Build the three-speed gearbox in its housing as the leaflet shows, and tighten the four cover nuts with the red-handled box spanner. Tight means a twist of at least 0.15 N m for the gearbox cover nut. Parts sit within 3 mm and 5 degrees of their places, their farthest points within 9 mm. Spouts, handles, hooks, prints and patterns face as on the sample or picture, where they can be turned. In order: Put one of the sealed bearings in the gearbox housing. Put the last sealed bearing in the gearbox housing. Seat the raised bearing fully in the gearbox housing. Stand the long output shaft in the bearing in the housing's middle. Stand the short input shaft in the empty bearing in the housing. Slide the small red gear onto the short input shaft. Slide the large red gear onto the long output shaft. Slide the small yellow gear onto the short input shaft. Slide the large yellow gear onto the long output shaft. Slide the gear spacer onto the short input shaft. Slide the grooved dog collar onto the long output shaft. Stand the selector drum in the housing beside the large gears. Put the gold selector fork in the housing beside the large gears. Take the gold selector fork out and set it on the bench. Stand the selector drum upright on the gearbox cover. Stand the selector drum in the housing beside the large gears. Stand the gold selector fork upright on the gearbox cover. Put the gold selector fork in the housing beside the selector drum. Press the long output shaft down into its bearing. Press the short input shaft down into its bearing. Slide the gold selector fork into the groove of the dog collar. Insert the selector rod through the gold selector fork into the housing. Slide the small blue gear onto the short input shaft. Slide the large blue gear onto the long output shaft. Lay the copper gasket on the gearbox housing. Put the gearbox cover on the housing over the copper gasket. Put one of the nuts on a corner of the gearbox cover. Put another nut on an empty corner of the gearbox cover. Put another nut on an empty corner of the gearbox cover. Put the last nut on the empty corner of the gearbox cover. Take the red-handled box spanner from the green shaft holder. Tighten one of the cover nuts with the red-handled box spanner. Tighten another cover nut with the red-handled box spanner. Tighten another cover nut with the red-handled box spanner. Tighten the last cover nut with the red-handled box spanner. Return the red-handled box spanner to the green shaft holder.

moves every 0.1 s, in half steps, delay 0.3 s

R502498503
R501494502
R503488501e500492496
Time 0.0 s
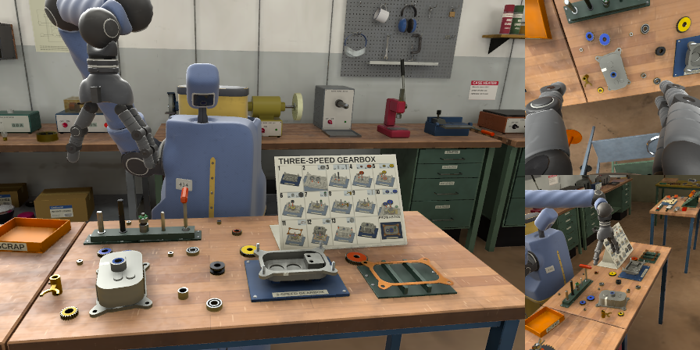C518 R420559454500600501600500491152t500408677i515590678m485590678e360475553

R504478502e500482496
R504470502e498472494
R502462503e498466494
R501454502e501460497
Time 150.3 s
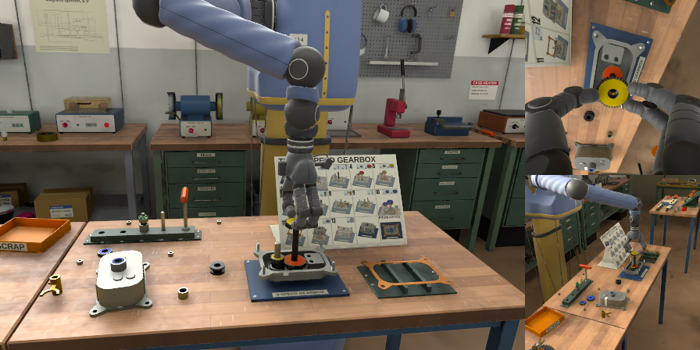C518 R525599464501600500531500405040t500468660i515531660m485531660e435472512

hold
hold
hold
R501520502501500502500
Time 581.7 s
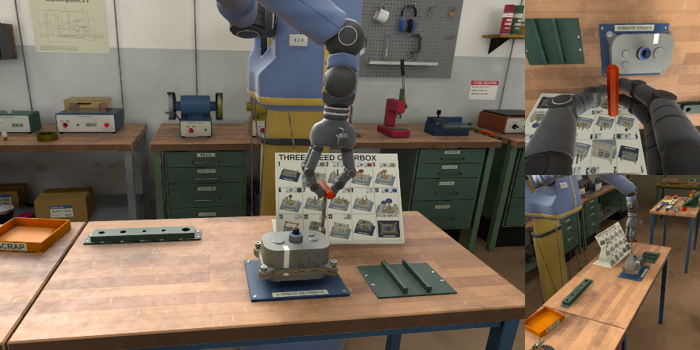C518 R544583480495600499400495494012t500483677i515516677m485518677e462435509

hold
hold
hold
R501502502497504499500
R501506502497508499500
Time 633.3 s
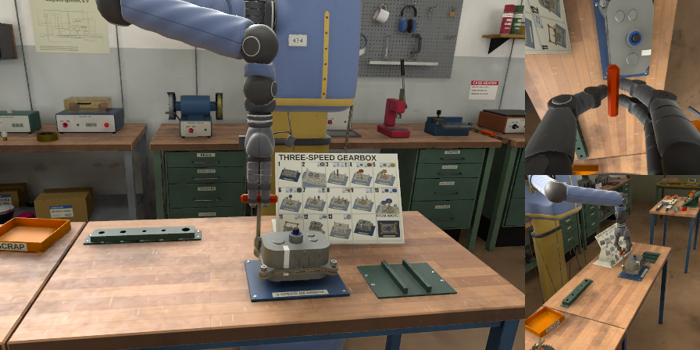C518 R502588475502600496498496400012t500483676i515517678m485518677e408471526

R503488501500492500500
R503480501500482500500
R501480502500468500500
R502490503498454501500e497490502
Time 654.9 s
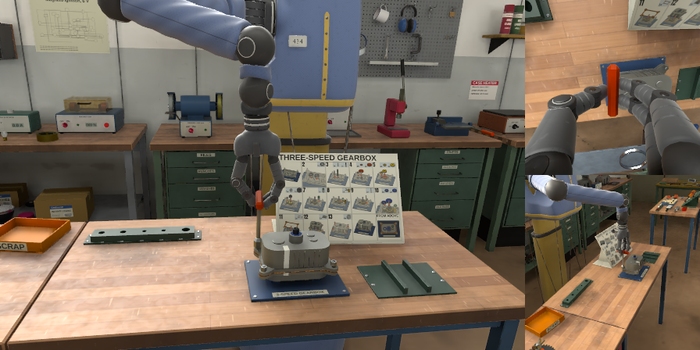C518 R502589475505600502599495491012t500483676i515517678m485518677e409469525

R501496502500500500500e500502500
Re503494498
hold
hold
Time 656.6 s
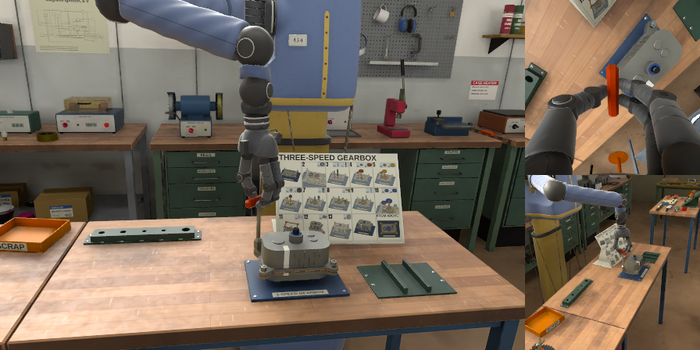C518 R502589475505600498568495427012t500483677i515516678m485518678e407469526

R502496503500512500500
R502496503500498500500
hold
hold
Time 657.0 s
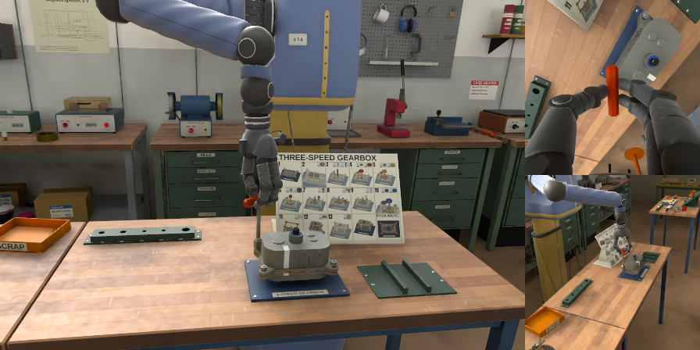C518 R502589475504600497557495418012t500483677i515516677m485519678e407470526

hold
hold
R501486502498492501500
R501476502500486500500
R504468502500490500500
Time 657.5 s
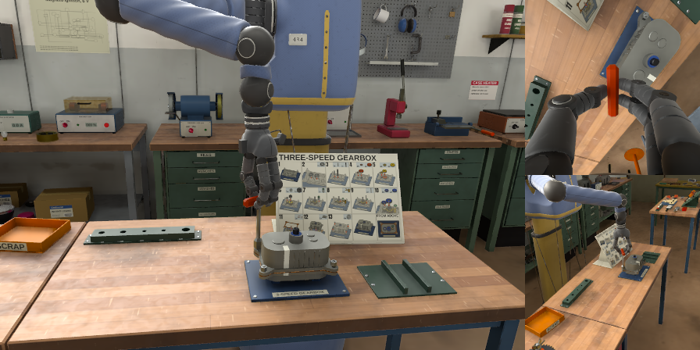C518 R502589475505600497558495418012t500483677i515516677m485518678e407470526

R504464502500494500500e498476501
R504452502500482500500e509446499
R507438500500466500500e507434500
R517438496501440502500e514448496
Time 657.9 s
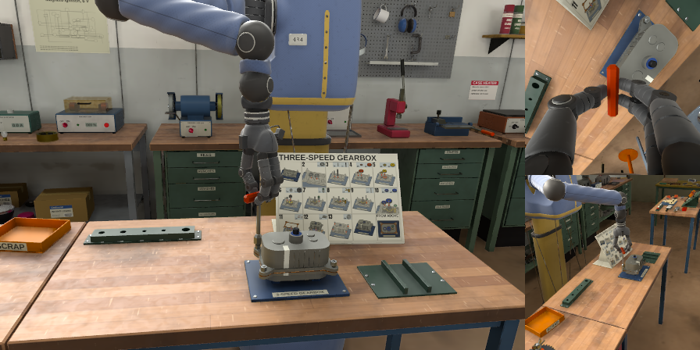C518 R502585475505600497563495423012t500483677i515516678m485518678e407468527

R525440491501416502500e524454489
R530458490501406502500e537462483
R532460484500404500500e537462483
R536468486501404502500e546462480
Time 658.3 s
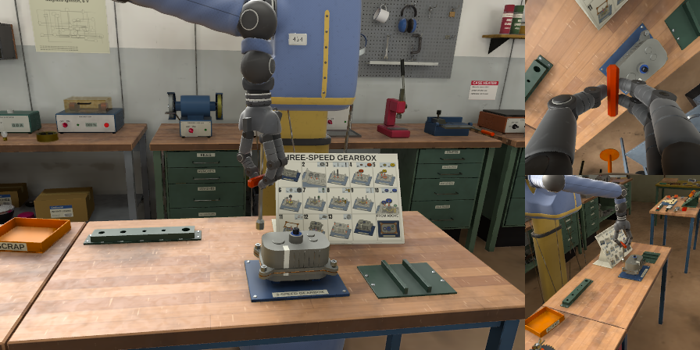C518 R503574474505600498581495442012t500483677i515516678m485518678e409455526

R535472487499406503500e552464478
R537476488498406501500e549470480
R537480488500404500500e552470481
R536484486500404500500e556470480
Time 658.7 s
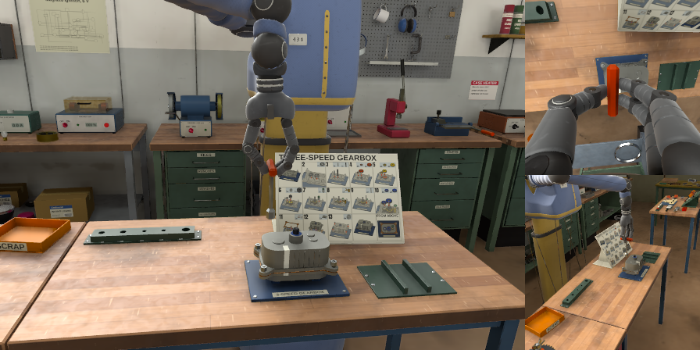C518 R510566471505600503599495510012t500483677i515516678m485518678e417446523

R536486486500404500500e557470482
R536488486498404501500e560472483
R537490488498406501500e558476484
R537494488498408501500e556486483
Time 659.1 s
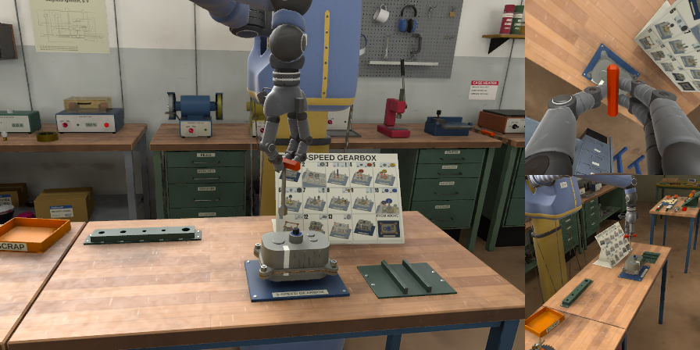C518 R517563468502600505569495572012t500483677i515516678m485518678e429439519

R536496489500410500500e550492485
R535498487500410500500
R536500486498408501500
R537504488498404501500
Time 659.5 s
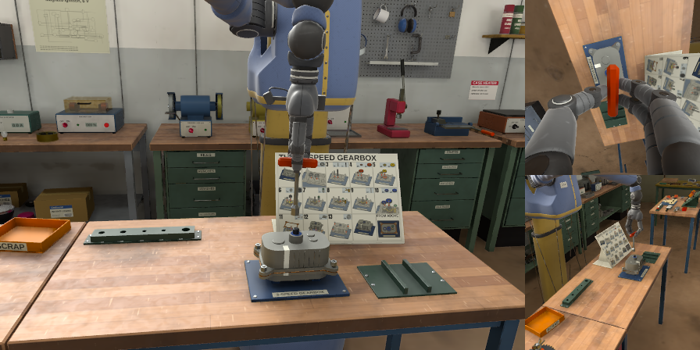C518 R525561464498600505505495600012t500483677i515516678m485518678e441433515

R539506487500404500500e559478493
R537510488500404500500
R539512487498404501500
R536518486498404501500
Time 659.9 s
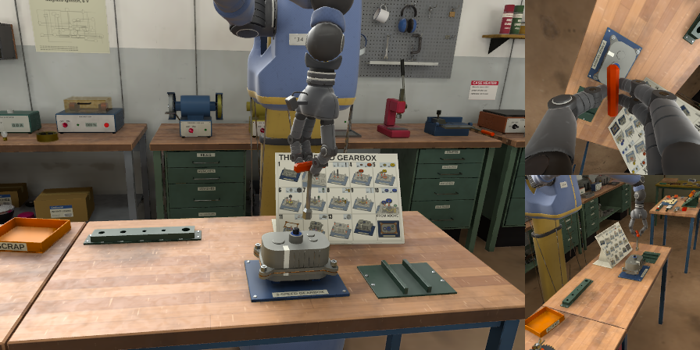C518 R532562461495600502440495580012t500483677i515516678m485518677e452429513

R536522486500404500500e556492495
R537530488500404500500e556494495
R536538489500408500500
R525548491500430500500e528538484
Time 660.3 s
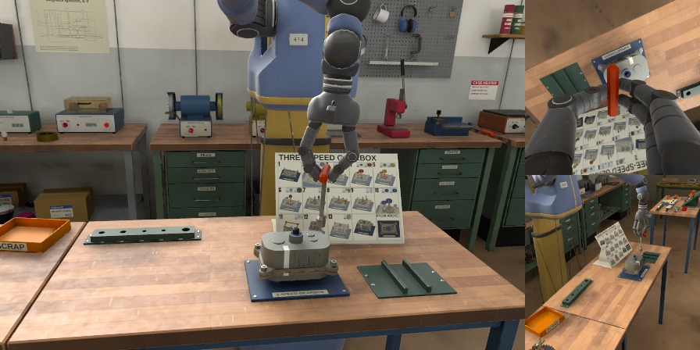C518 R540566457494600499402495521012t500483677i515516678m485518677e465424512

R516560495499456498500e501574476
R509550499499480498500e486574478
R501530502e490554485
R502508503e493530493
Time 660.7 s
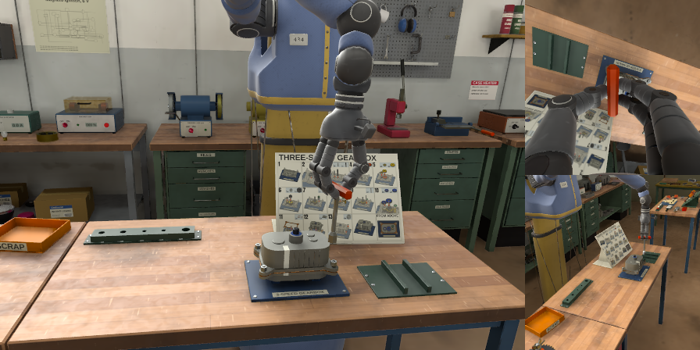C518 R547575454496600497409495458012t500483677i515516678m485518677e475425510

R503500505
hold
hold
hold
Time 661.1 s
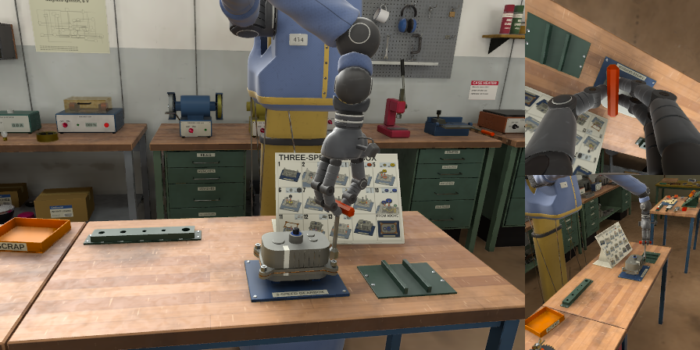C518 R547583454497600497414495450012t500483677i515516678m485518677e472436508

hold
hold
hold
hold
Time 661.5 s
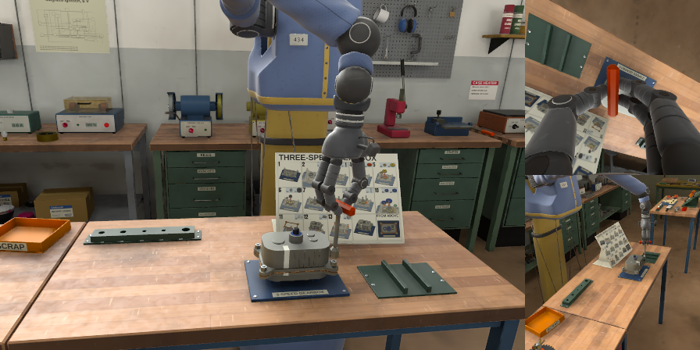C518 R548583454497600496413495450012t500483677i515516678m485518677e472436507

R502498503
R502502503500504500500e501520494
R502506503500506500500e496528493
R502510503500506500500e496530493
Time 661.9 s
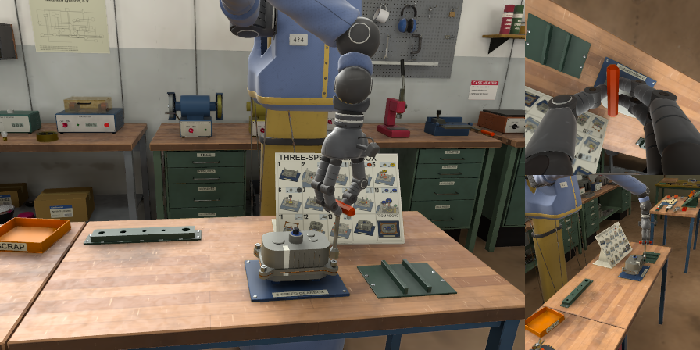C518 R547583454497600496413495450012t500483677i515516678m485518677e472436507

R502510503e498528494
R502508503e501524494
R502506503e500520496
R502508503e501524494
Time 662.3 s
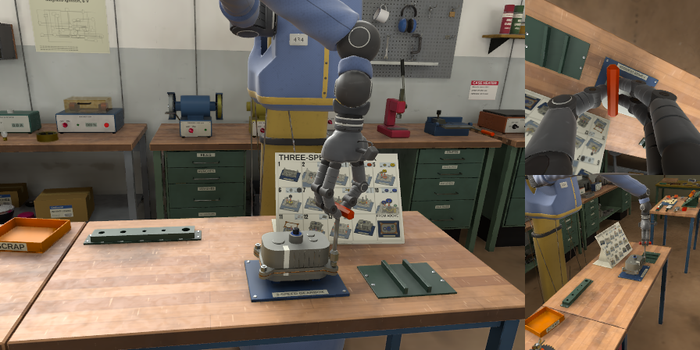C518 R548585454497600497412496453012t500483677i515516678m485518677e471440507

hold
hold
hold
hold
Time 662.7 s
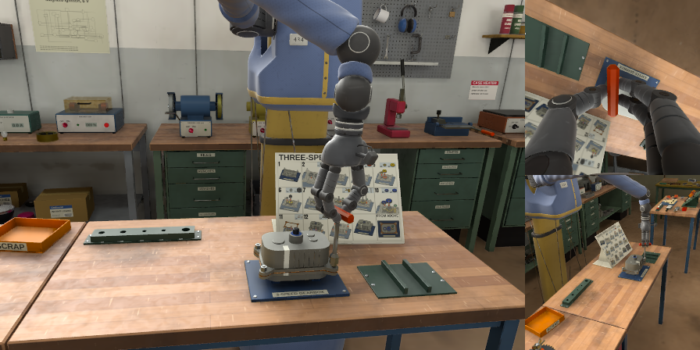C518 R548588454497600497412496453012t500483677i515516678m485518678e470443506

R501496502500526500500
R501496502500556500500
R501496502501582502500
R501498502499596503500
R501498502498606501500
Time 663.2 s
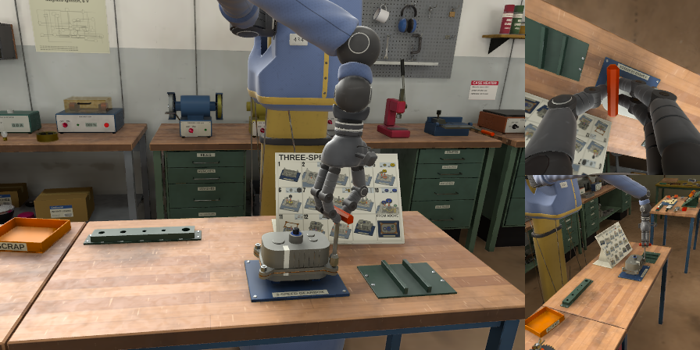C518 R548587454497600497409496460012t500483677i515516678m485518677e470444506

R502498503498606501500
R502496503500606500500
R502498503500602500500e493540497
R501498502501602502500
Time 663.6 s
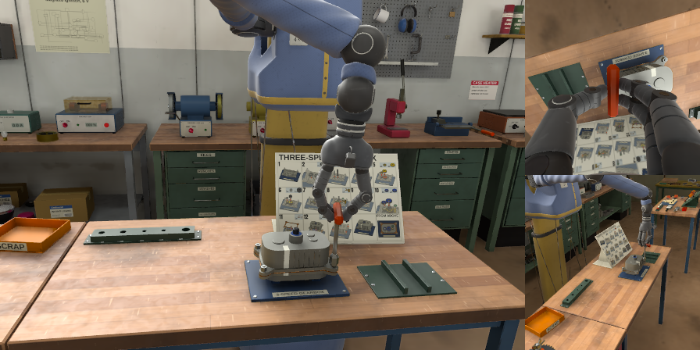C518 R548588454495600500404495527012t500483677i515516678m485518678e467453505

R501496502501602502500
R502498503498604501500
R502498503498602501500
R499498503500602500500
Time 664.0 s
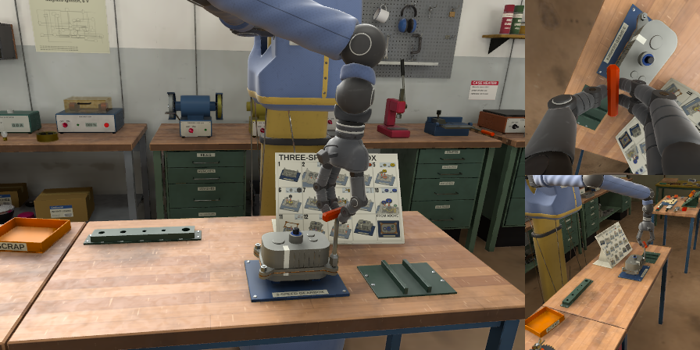C518 R547587454496600504450495587012t500483677i515516678m485518678e464461504

R501498502500600500500
R502498503500598500500e487530501
R502498503500598500500
R500498504500598500500
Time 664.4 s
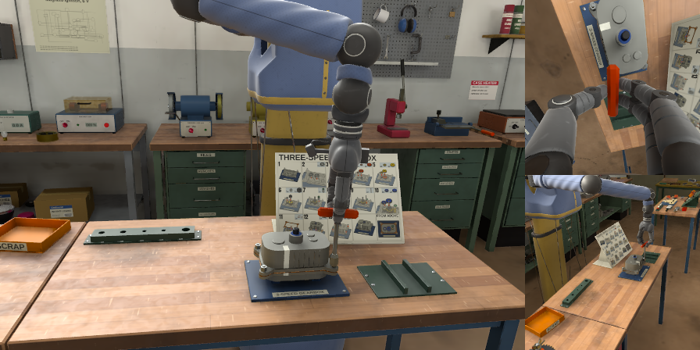C518 R547587454500600505525495597012t500483677i515516678m485518678e459470505

R500496504500598500500
R502496503500596500500
R501496502500594500500e491528504
R502498503500594500500
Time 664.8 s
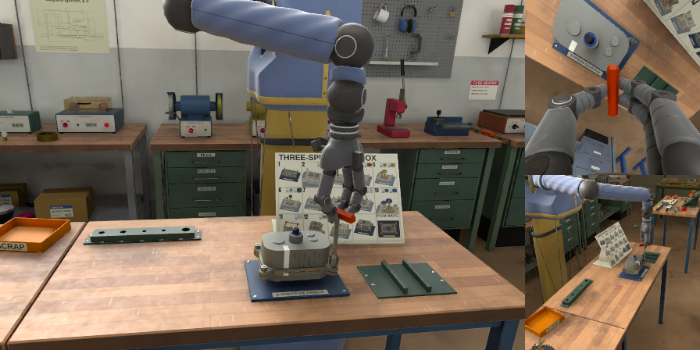C518 R547588454503600504584495555012t500483677i515516678m485518677e455477506

R502498503500594500500
R502498503498594501500e495524503
R502498503498596501500
R502496503500594500500
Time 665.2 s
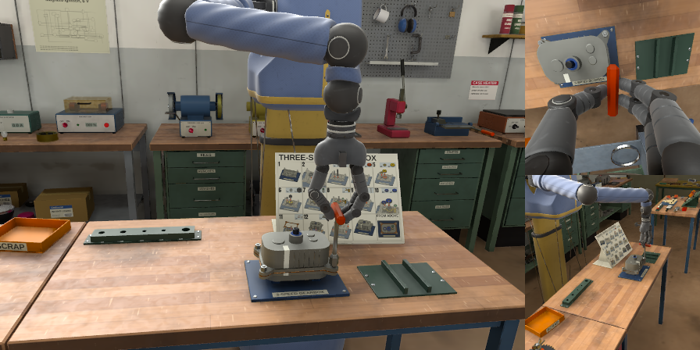C518 R547588454505600502599495486012t500483677i515516678m485518677e451483507

R502496503500594500500
R502496503498594501500e507514500
R502496503498592501500e511502498
R504496502498570501500e511484495
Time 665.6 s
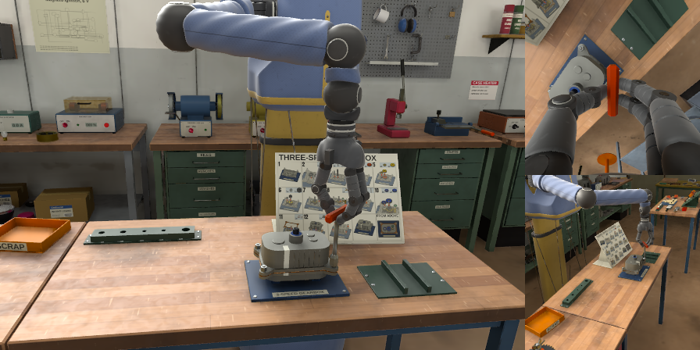C518 R547588454505600498566496425012t500483677i515516678m485518678e450488508

R504496502498542501500e508472495
R501496502498520501500
R501496502500506500500
hold
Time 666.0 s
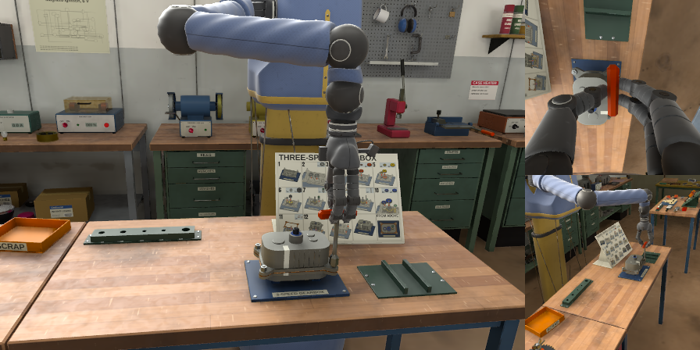C518 R548588454502600496509496401012t500483677i515516678m485518678e451488508

hold
R502486503498492501500e501470497
R502478503498482501500e504456495
R501480502500468500500e497476499
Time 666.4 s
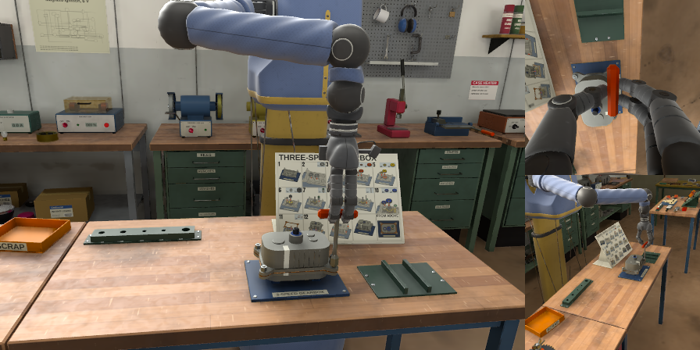C518 R547588454502600496501496400012t500483677i515516678m485518678e452486507

R502492503500452500500
R500500504500432500500
R501494502500416500500
R501496502500408500500
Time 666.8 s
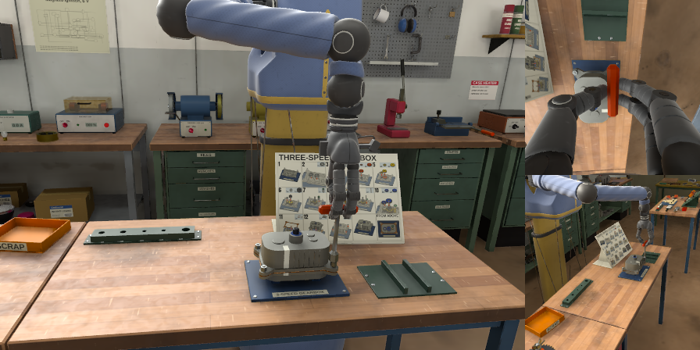C518 R548585454503600496514495401012t500483677i515516678m485518677e451479507

R501496502500406500500e508476495
R501496502500406500500
R502496503500406500500
R502496503500406500500e517472496
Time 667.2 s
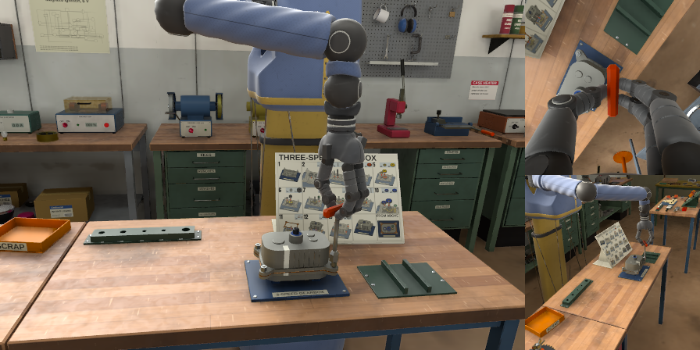C518 R547585454505600498567495426012t500483677i515516678m485518677e450477507

R503496501500404500500
R503494501500402500500
R504498502500402500500
R501496502498402501500e530470495
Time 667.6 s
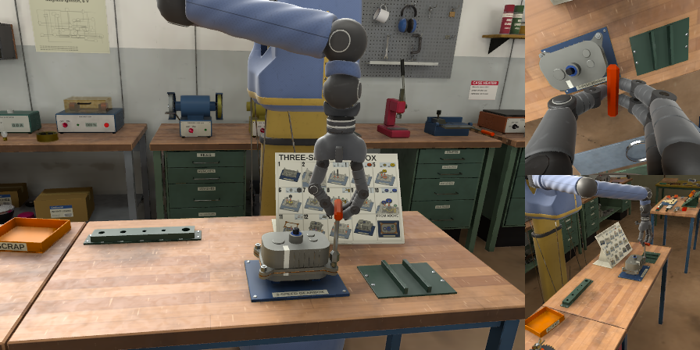C518 R547585454506600501599495487012t500483677i515516678m485518677e452470506

R502496503498402501500
R504494502500400500500e537466495
R502496503501400502500
R504496502500400500500e537462498
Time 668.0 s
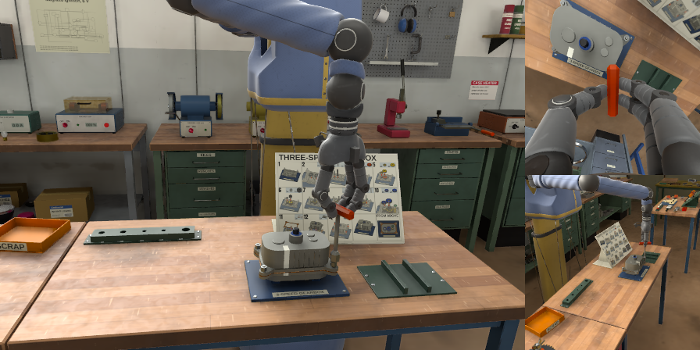C518 R547585454503600505582495557012t500483677i515516678m485518677e457464506

R504496502500398500500
R503494501498398501500
R502496503498398501500
R502496503500396500500e533462503
